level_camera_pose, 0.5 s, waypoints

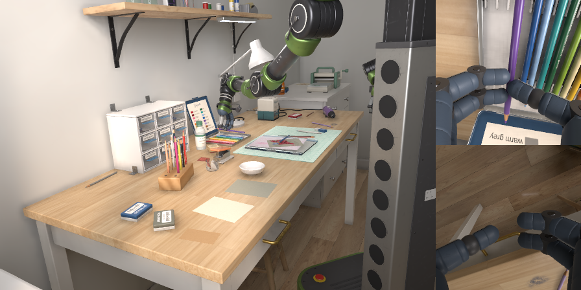R 751 376 1652, 0 100 0, -77 0 -64, 17, tips 0 -18 130, 12 17 131, -12 16 131. L 17 415 1663, 2 99 13, -53 12 -84, 0, tips 0 8 129, 12 -7 131, -12 -7 131. Base. Camera 1188, -2 28 96, 100 6 0
R688594663500600500423500436017t500500500i500500500m500500500 L504604666502599513447512416000t500500500i500500500m500500500 B500500500

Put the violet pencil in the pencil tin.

Rm500501500 L504604665502599513447512416000t500489494i500513490m500514489
